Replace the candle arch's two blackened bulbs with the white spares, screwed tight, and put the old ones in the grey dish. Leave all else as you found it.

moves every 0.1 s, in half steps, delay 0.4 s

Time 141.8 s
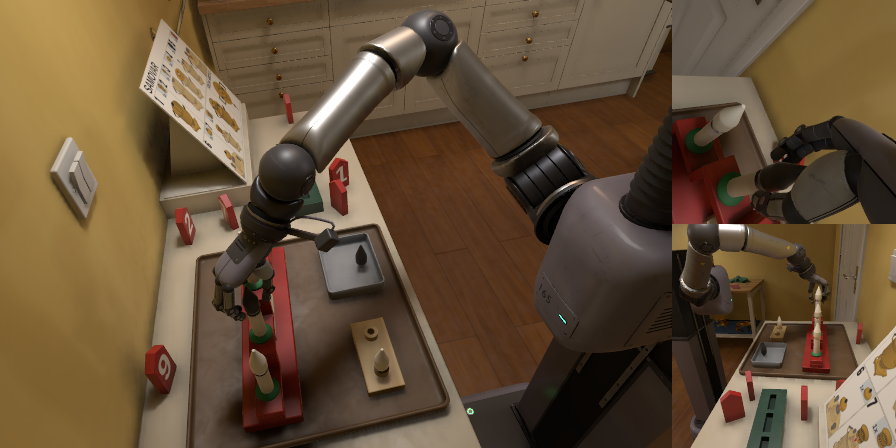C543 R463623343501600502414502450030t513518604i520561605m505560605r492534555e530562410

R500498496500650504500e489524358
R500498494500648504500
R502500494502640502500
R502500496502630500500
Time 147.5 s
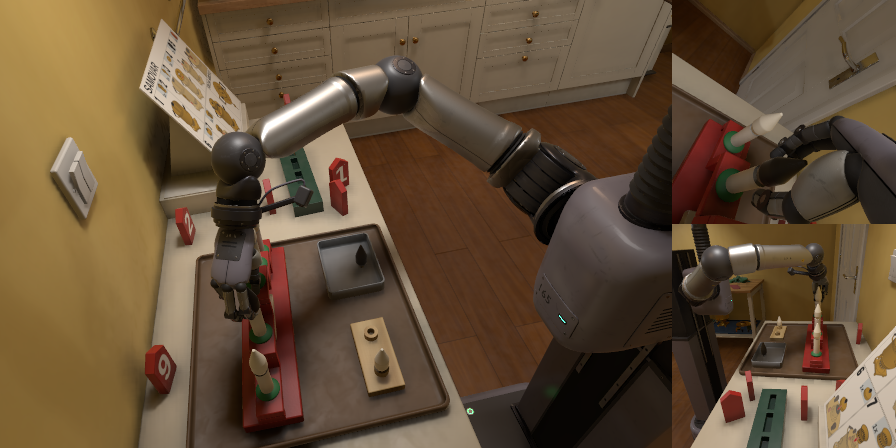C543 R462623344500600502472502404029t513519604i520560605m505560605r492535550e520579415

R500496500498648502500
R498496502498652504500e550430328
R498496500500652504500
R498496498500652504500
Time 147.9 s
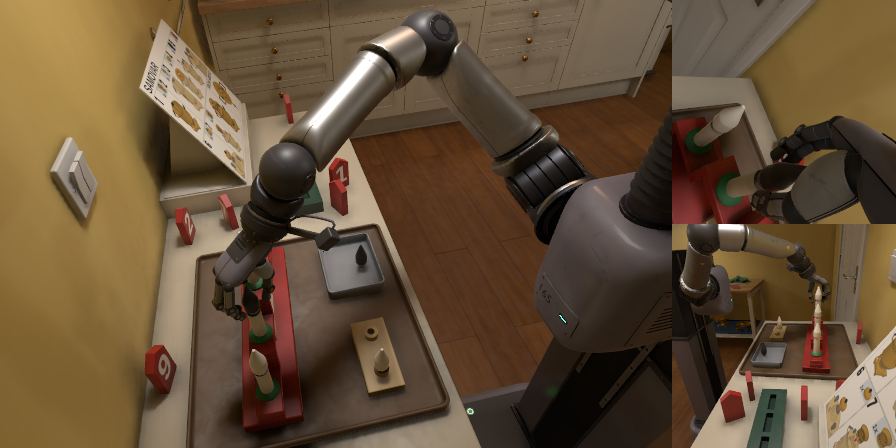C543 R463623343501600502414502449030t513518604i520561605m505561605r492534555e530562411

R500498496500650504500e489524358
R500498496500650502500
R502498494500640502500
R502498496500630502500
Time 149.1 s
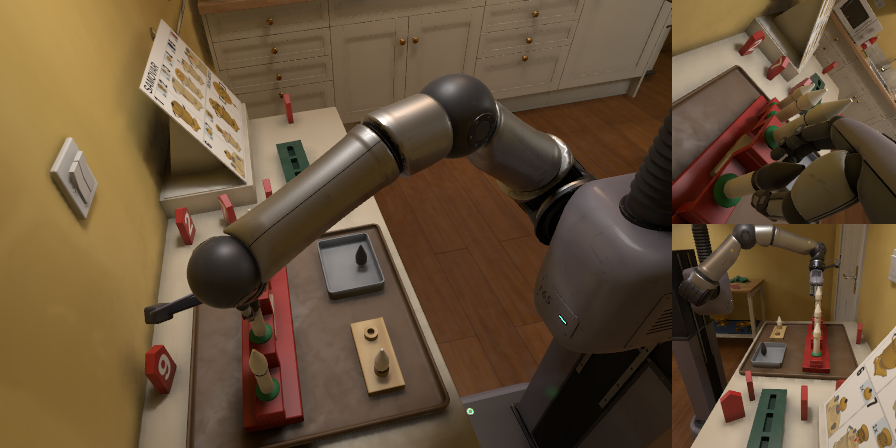C543 R462622343500600500490500599030t513518604i520561605m505561605r492534555e529562358

Rt500502500i500499500m500498500
Rt500505500i500496500m500495500
R504498502
R504498502500498500500t500504500i500496500m500495500
Rt500504500i500496500m500495500
R502500500500492500500t500499500i500496500m500495500
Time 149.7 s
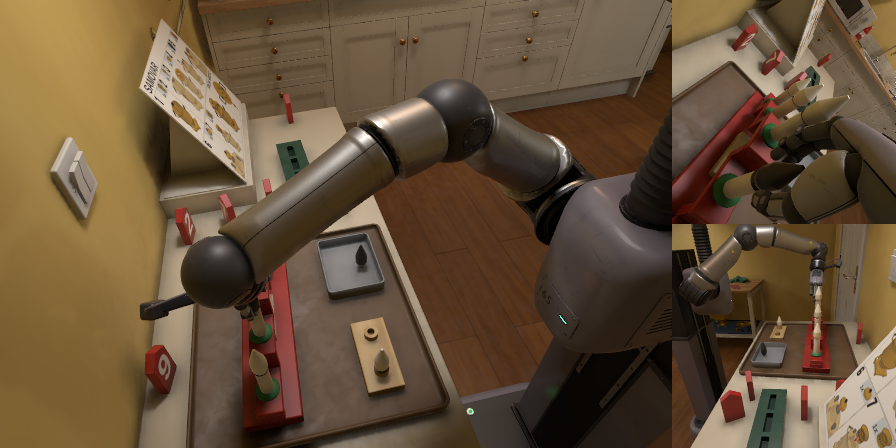C543 R462622343500600500493500600030t513519604i520561605m505561605r492534555e528563358

R502502500500486500500i500496500m500495500
R502502498500470500500i500496500m500500499
R502502498500452500500t500502499i499500500m500499499
R502502496500426500500t500508498i499499499m500497499
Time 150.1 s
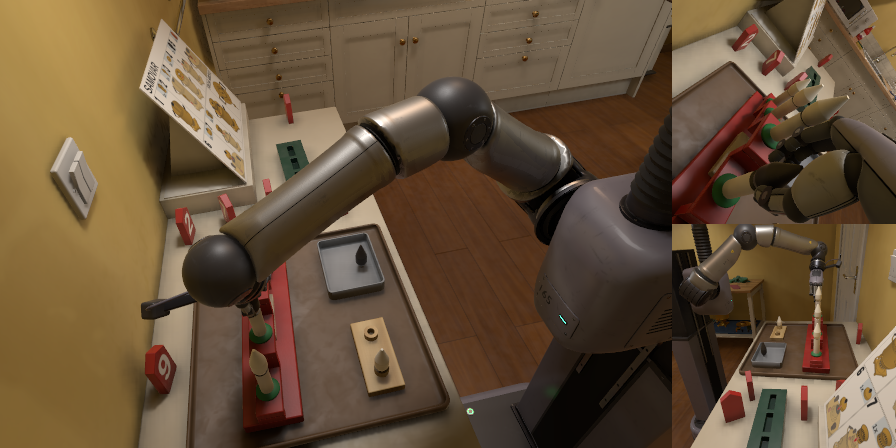C543 R462622344500600500493500600020t513523605i520556605m505555605r492534555e528563358

R504502498500402500500t500512497i499496498m500494498r500500498e544442552
R504500498500380500500t500510498
R504500500500366500500r500500497e541442598
R504498500500356500500t500510498i499495499
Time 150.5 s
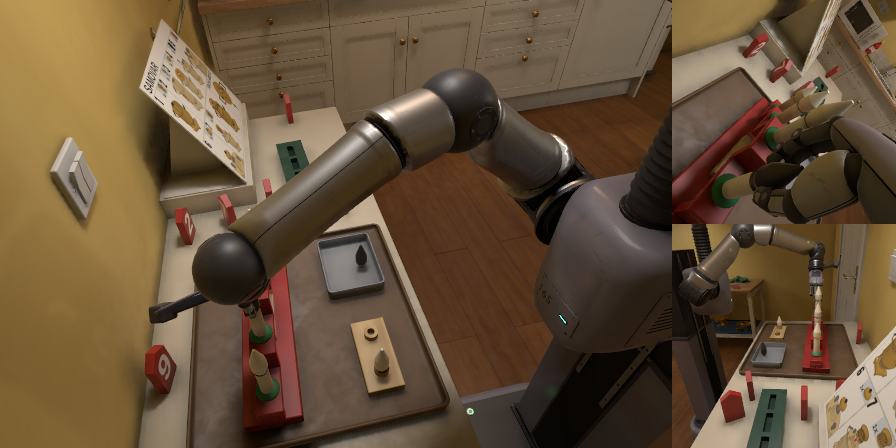C543 R462622344500600500481500598019t513521604i520553605m505553605r492534555e530560359

R504498498500352500500t500512497i499494499m500494498r500500498e515474638
R504500498500350500500t499513496m500493497r500500498
R504500498500350500500i499493498r500500498
R504500500498352500500r500500498e458564678
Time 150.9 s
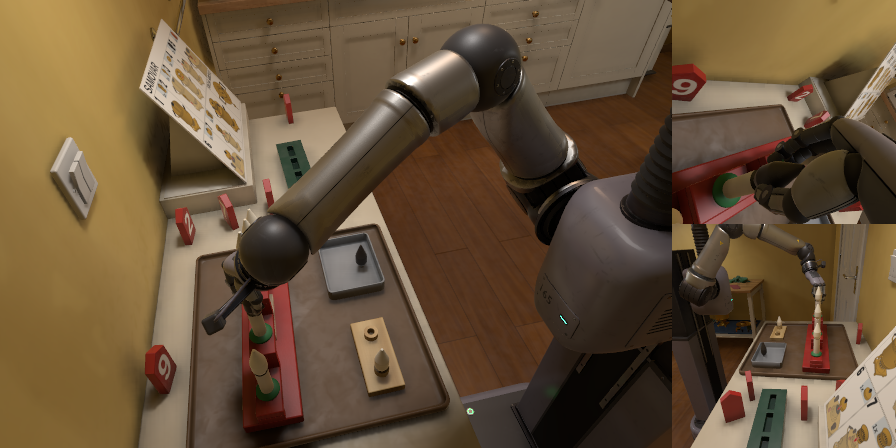C543 R462623344500600500431500573017t514523604i520553605m505552605r492534553e537551368

R504500500498354502500m499492497r500500498
R500500500498358502500r500501498
R498500502498360502500
R496500504498358500500
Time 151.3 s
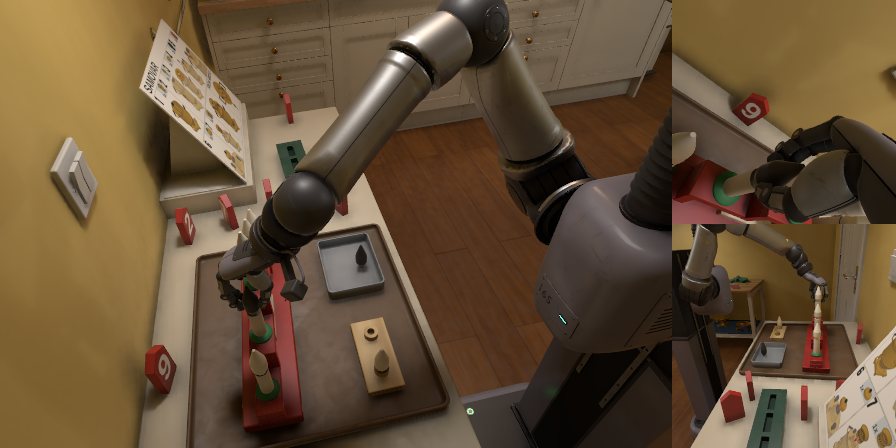C543 R463623344501600501400501503016t514525604i520554605m506552605r492534551e538549390

R496500504498356500500
R498500504498356500500r500501499
R500498502496360500500e434576449
R502496500496376500500
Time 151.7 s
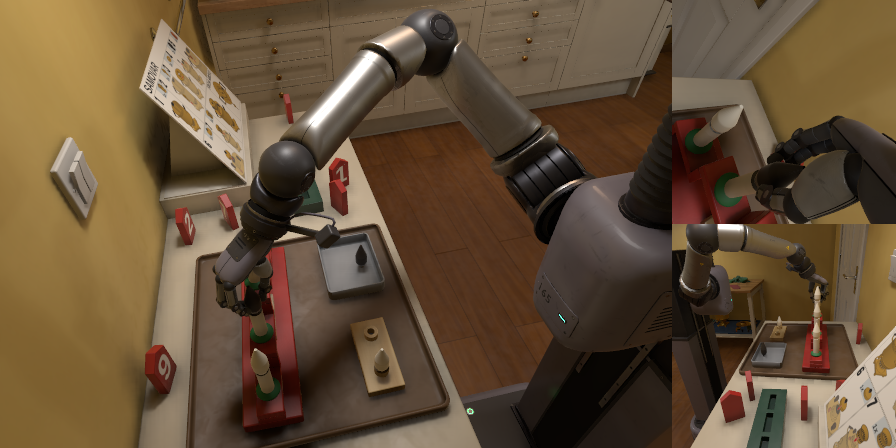C543 R463622343500600501426501433016t512524604i520553605m505552605r492534548e529564413

R502494498496400498500
R502490498498430500500
R502488498
R502488498500480500500t501510497i499495498m500493497r499501499
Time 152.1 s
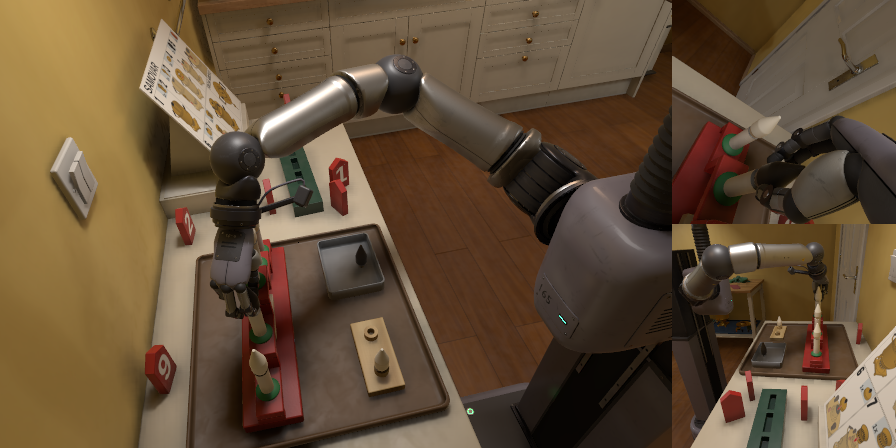C543 R462622344500600502490502400016t512524604i520553605m505552605r492535547e519580414

Rt500508498i499496499m500494498
hold
Ri500496499
hold
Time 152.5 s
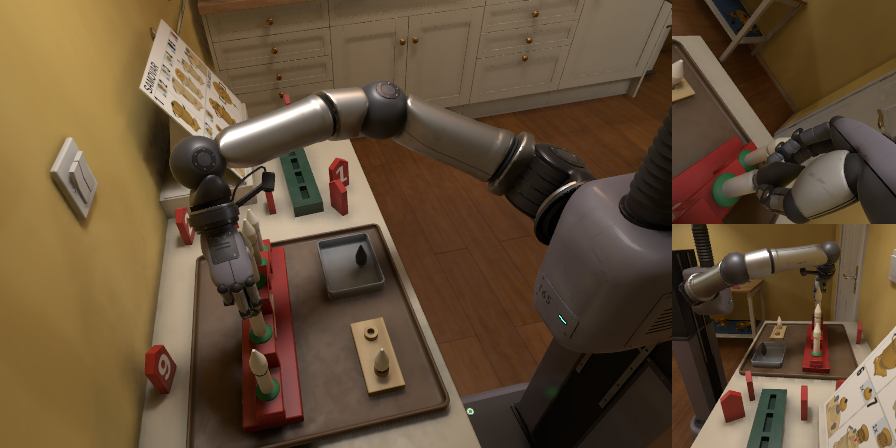C543 R462622344500600500534500406016t512524604i520553605m505552605r492536547e513584404

hold
hold
hold
R504500498
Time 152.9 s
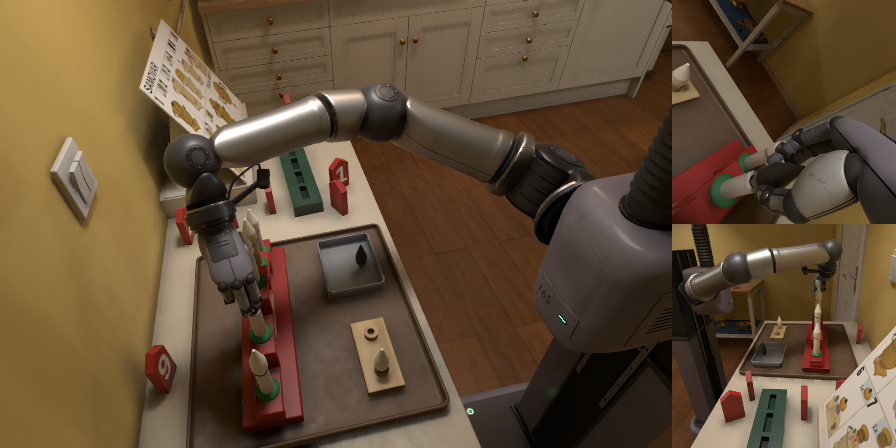C543 R462621344500600500538500407017t513523604i520553605m505552605r491536546e512584403

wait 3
R502490498500502500500
R504482498500504500500
R512476506500508500500
R524476516500510500500
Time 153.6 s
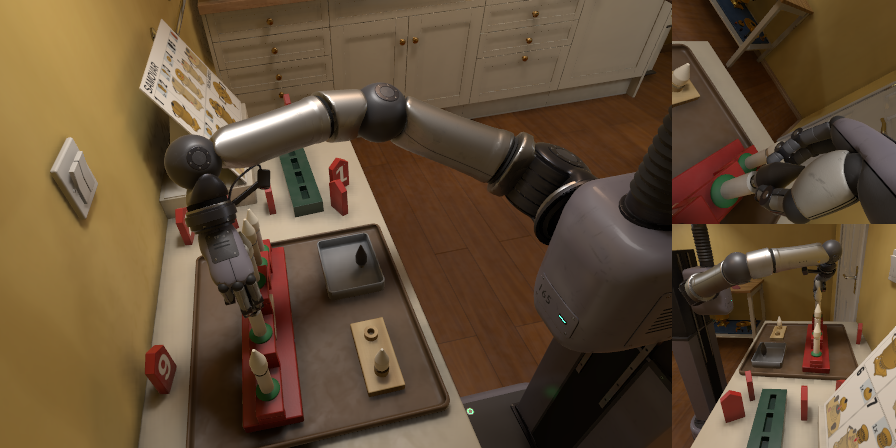C543 R462621344500600500538500407017t513523604i520553605m505552605r491536546e512584403

R540492536500512500500
R556510554500512500500e541504594
R571532573500512500500e555518616
R581548587500512500500
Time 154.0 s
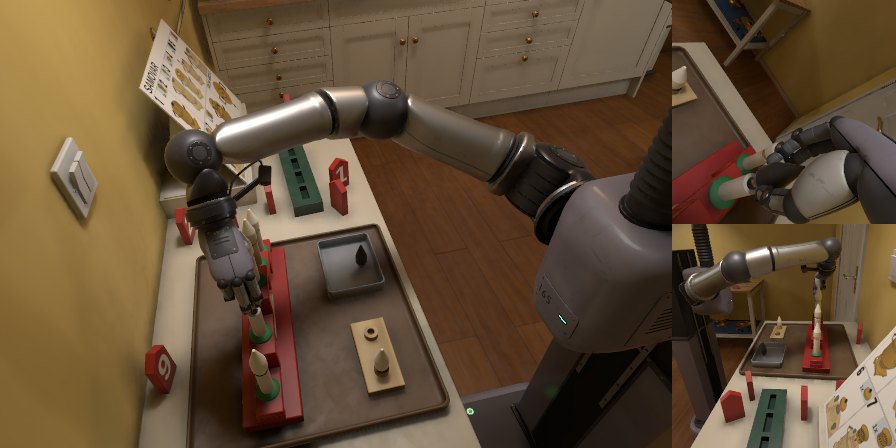C543 R463619344500600500535500406017t513523604i520553605m505552605r491536546e513584404

R585560599500512500500t501511497m500493497
R585568605500512500500t501513497i499495499
R581572609500512500500m500492496
R575576611500512500500
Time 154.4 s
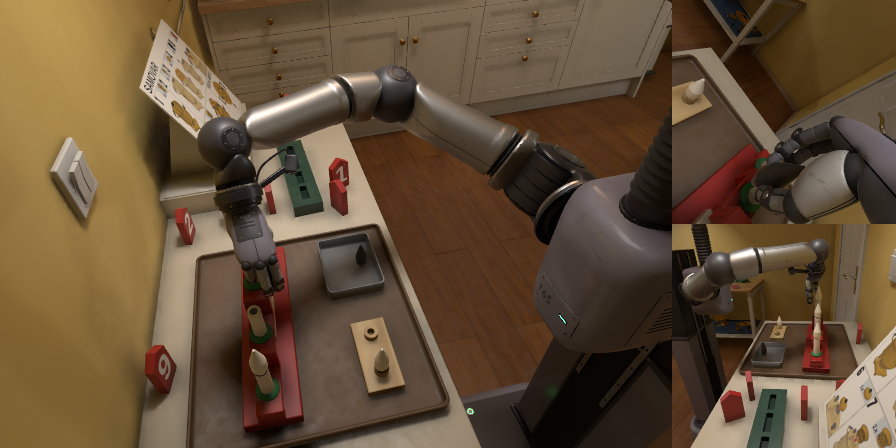C543 R471621352500600500529500404017t513523604i520553605m505552605r491536546e518583416

R565576613500512500500i499494498
R555578610500512500500
R539572600502512498500
R525562586502512498500
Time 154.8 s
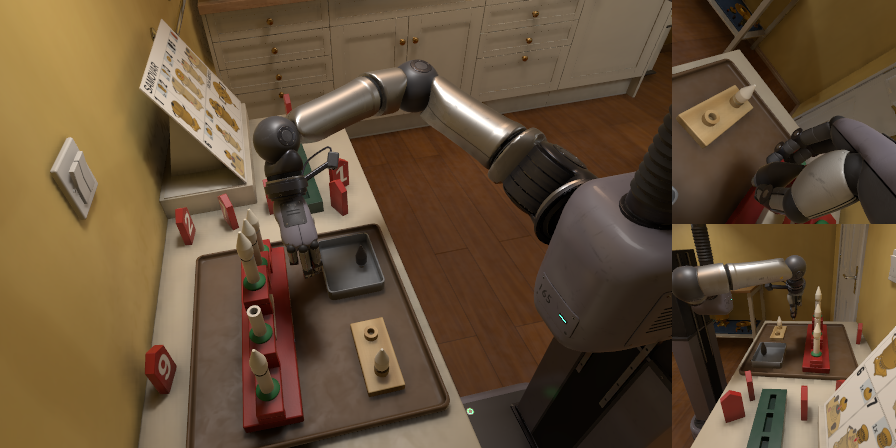C543 R483631369500600500523500403016t513524604i520553605m505551605r491536546e531590435

R513546564502512498500t500509498i499497499m500495498
R506532544
R502518526500506500500
hold
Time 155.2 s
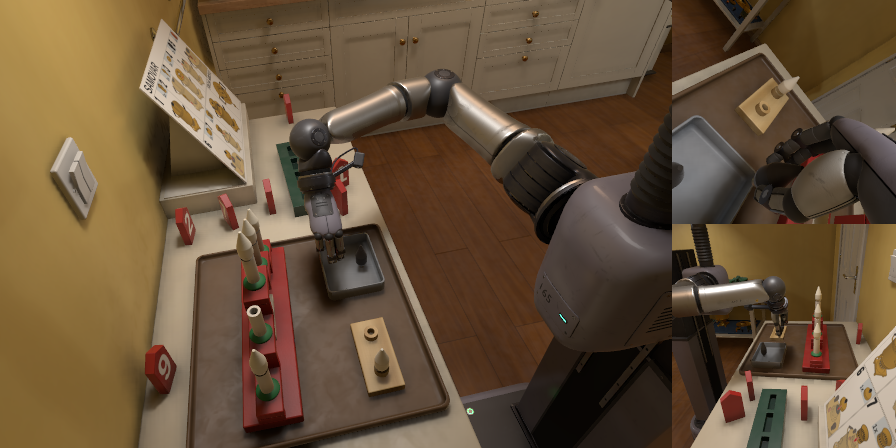C543 R491643386500600500516500401016t513523604i520552605m505551605r491536546e545600447

hold
hold
hold
hold
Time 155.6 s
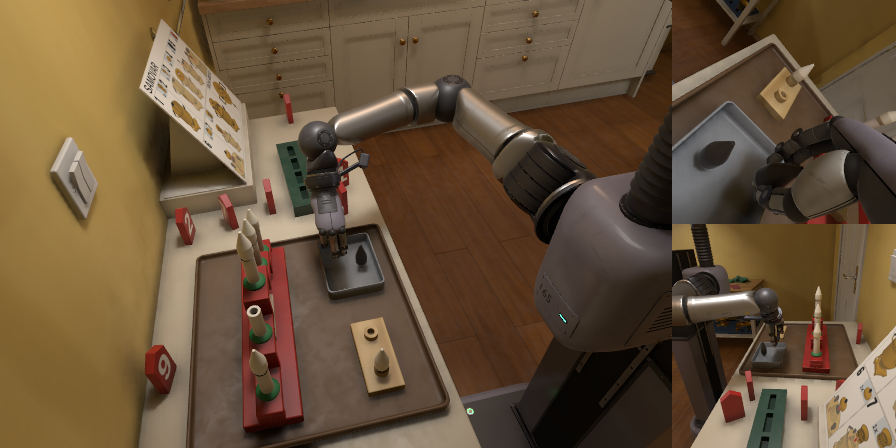C543 R492648393500600500512500401017t513523605i520553605m505551605r491536546e551605450

hold
hold
R498498498
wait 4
R500508496
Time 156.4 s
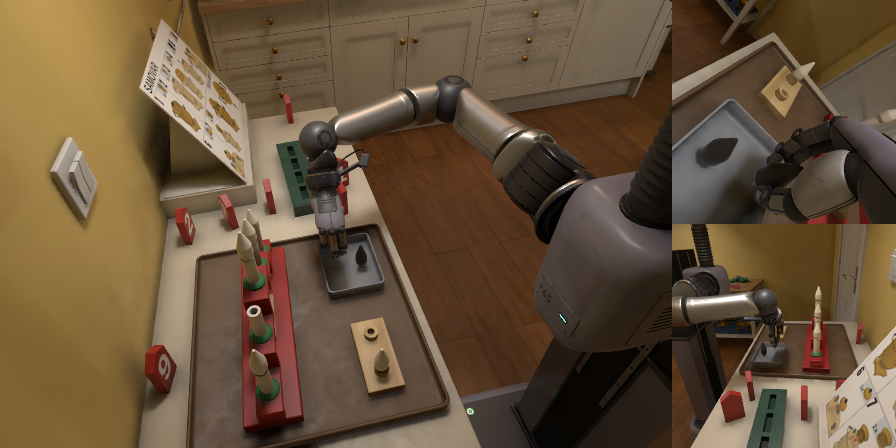C543 R492648393500600500511500401017t513523605i520553605m505551605r491536546e552605450

R500516496
R500530496
R500538498
R500540498
R500538498
R500530498
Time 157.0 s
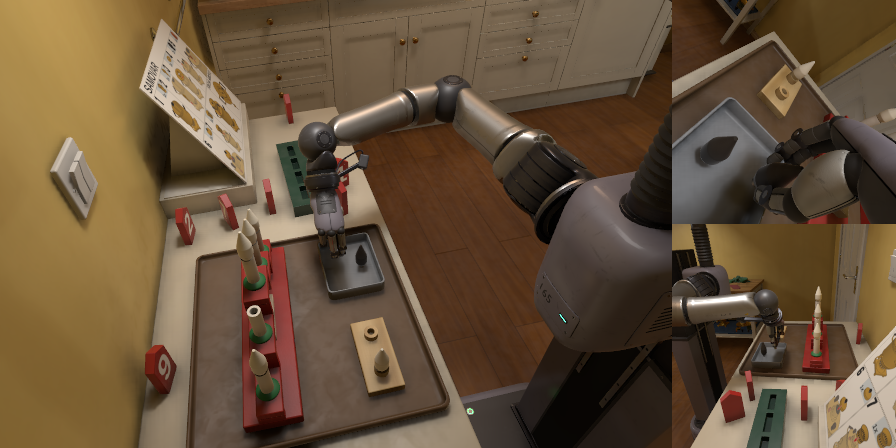C543 R491649393500600500511500401017t513523605i520553605m505551605r491536546e551605450

R500522498
R500512498
hold
hold
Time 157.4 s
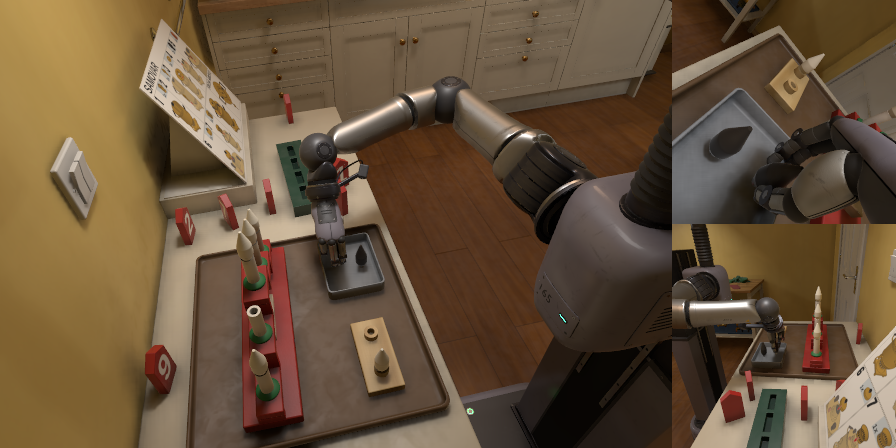C543 R491655393500600500511500401017t513523605i520553605m505551605r491536546e551605450

Rt499510497i500498499
hold
hold
Rt500505499i500498500m500497499
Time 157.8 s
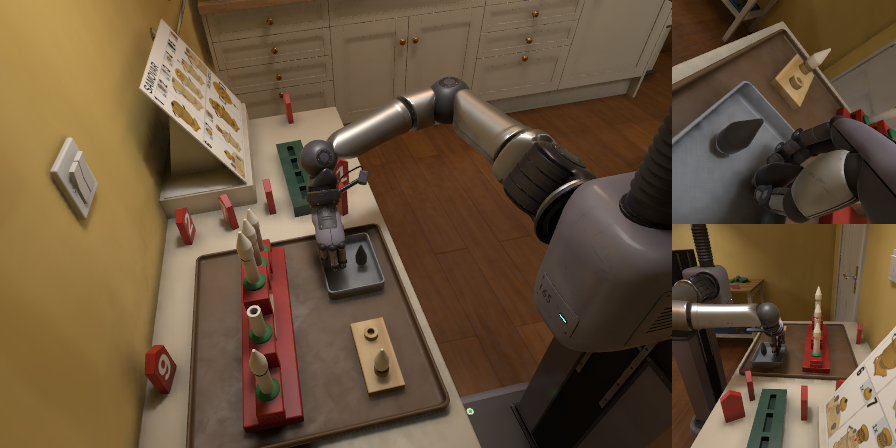C543 R491658393500600500511500401017t513523605i520553605m505551605r491536546e551606449

R500500500502498500500t500499500i500499500m500499500
Rt500498500i500501500m500501500
R500498500t500497500i499503500m500502500
R502492498500498500500t500497500i500504500m500504500
